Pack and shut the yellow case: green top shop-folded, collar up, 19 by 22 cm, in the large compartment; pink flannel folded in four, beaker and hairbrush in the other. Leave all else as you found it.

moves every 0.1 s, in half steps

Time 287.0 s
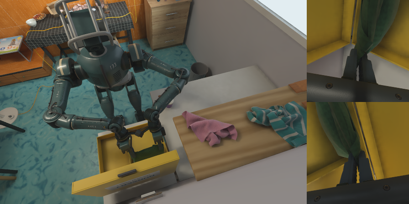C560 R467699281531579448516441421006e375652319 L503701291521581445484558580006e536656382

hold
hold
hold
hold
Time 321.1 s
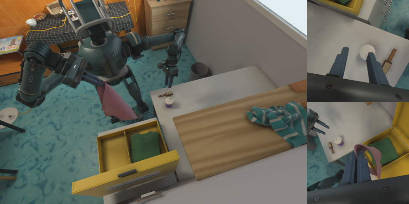C560 R442611340571571497495500400002e356629334 L515679383488589456460536584035e541655476

B468512464
B483506481
B495504494
B496507496
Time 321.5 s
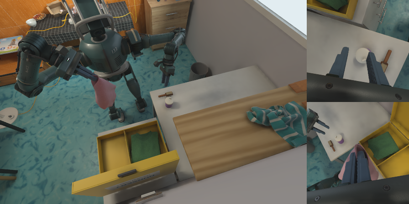C560 R436612345570571493490500401002e347629349 L512679385486589457465536586035e542655476

B490515491
B483523486
B478528483
B476531481
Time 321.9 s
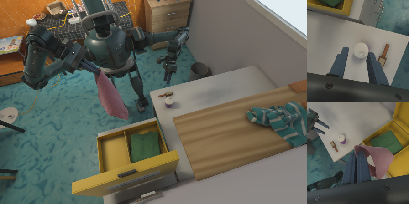C560 R438612355570571490486500401002e350629360 L515679391484589457469536588035e549655480

B475532480
B477530480
B480527483
B484521487
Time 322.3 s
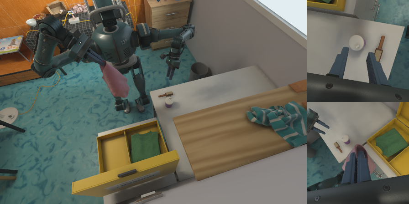C560 R441611368569571486480500402002e353629378 L520679399481589458474536589035e559655487

B489514491
B495506495
B499502499
B501504501
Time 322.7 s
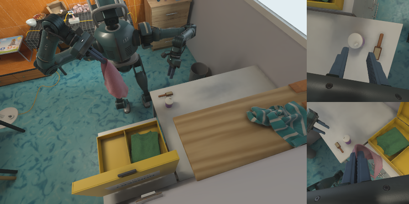C560 R441612370569571485479500402002e354629384 L521679401481589459475536590035e562655488

B501510500
B500516500
B499520500
B499524500
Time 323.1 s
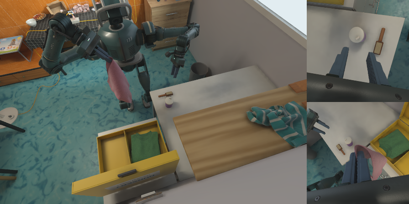C560 R447612372569571485479500402002e360629385 L527679402481589459475536590035e568655490

B499527500
B500530500
B500532500
B500534500
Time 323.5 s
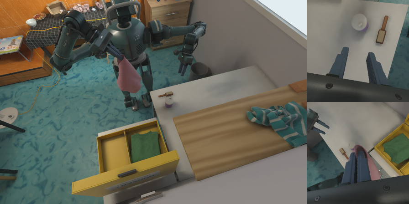C560 R462612376569571485479500402002e373629389 L541679407481589459475536590035e580655494

B499535500
B499536500
B499536500
B500536500
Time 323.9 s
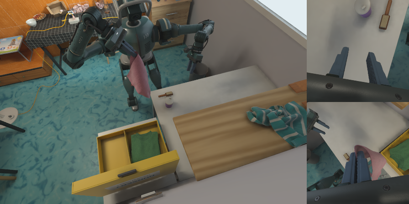C560 R477612381569571485479500402002e388629393 L557679411481589459475536590035e596655498

B500535500
B500533500
B500531500
B499528500
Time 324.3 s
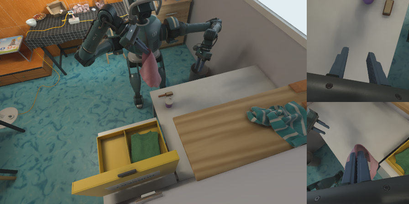C560 R491612385569571485479500402002e402629398 L571679415481589459475536590035e610655502

R500500500 B499525500
B500521500
B500517500
B500513500
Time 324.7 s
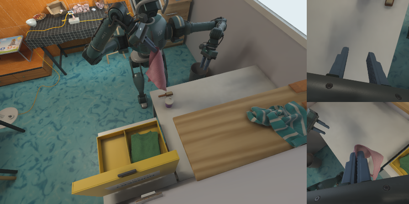C560 R500612387569571485479500402002e412629400 L579679418481589459475536590035e619655505

B500508500
B500504500
B500503500
B502505500
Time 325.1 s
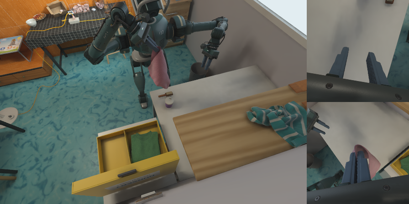C560 R502612388569571485479500402002e414629401 L581679419481589459475536590035e622655506

B503510501
B504515501
B505520500
B507524499
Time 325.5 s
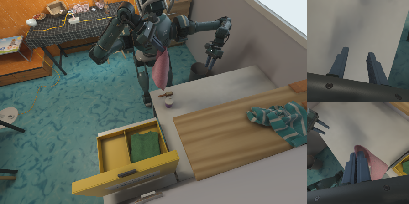C560 R509612388569571485479500402002e421629401 L589679419481589459475536590035e628655506

B508527500
B508530500
B509532500
B510534500
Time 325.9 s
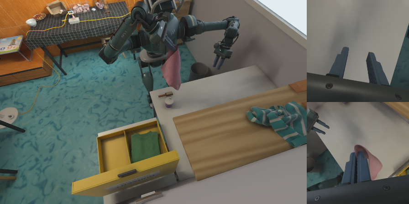C560 R523611388569571485479500402002e434629401 L603679419481589458475536590035e642655506

B510536500
B510537500
B510536500
B510535500
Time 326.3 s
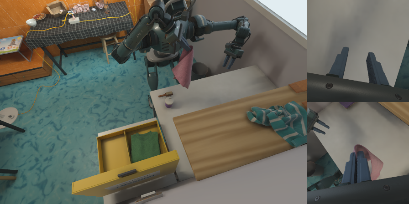C560 R541612388569571485479500402002e451629401 L620679419481589459475536590035e658655506

B510535500
B509533500
B509531500
B508528500
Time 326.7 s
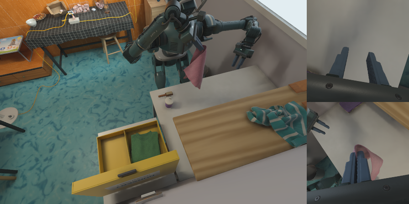C560 R556612388569571485479500402002e466629401 L635679419481589459475536590035e674655506

B507525500
B506521500
B505517500
B503512500
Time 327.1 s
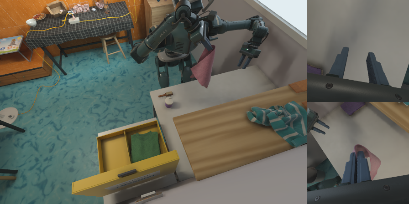C560 R565612388569571485479500402002e477629401 L644679419481589459475536590035e684655506

B502507500
B501503500
hold
hold
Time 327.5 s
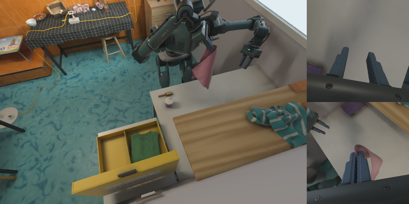C560 R566612388569571485479500402002e479629401 L645679419481589459475536590035e686655506

hold
hold
hold
hold
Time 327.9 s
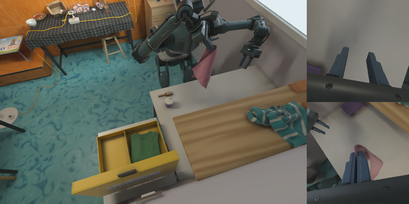C560 R566612388569571485479500402002e478629401 L645679419481589459475536590035e686655506

hold
hold
hold
hold
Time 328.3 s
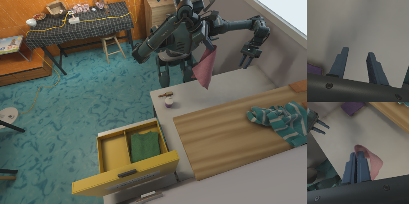C560 R566612388569571485479500402002e478629401 L645679419481589459475536590035e686655506

hold
hold
hold
hold
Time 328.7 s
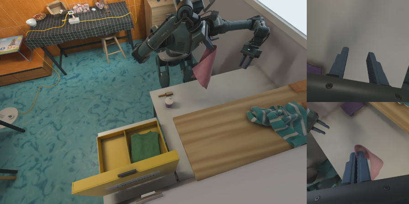C560 R566612388569571485479500402002e478629401 L645679419481589459475536590035e686655506

hold
hold
hold
hold
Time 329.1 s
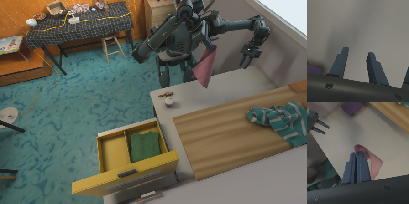C560 R566612388569571485479500402002e478629401 L645679419481589459475536590035e686655506

hold
hold
hold
hold
hold
